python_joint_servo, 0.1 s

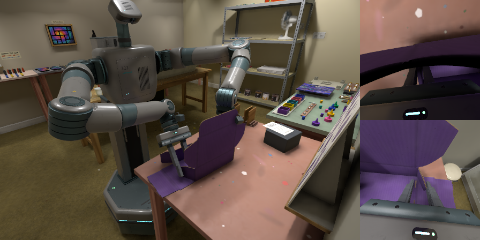R joints 87 24 -107 123 -138 92 -66, 597 -88 30, 61 -11 -79, -17 -99 1, 40. L joints 101 27 -118 101 -84 65 -117, 597 130 15, 0 -1 -100, -11 -99 1, 16. Torso joints 616. Base. Camera 999 -450 524, -68 58 -45, 66 75 -3
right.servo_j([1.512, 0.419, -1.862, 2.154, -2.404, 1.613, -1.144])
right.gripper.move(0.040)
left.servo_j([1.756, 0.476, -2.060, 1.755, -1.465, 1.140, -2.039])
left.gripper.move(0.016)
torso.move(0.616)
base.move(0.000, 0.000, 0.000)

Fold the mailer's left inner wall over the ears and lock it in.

right.servo_j([1.512, 0.421, -1.862, 2.145, -2.403, 1.604, -1.151])
left.servo_j([1.735, 0.461, -2.075, 1.740, -1.485, 1.130, -2.033])
left.gripper.move(0.000)
torso.move(0.614)
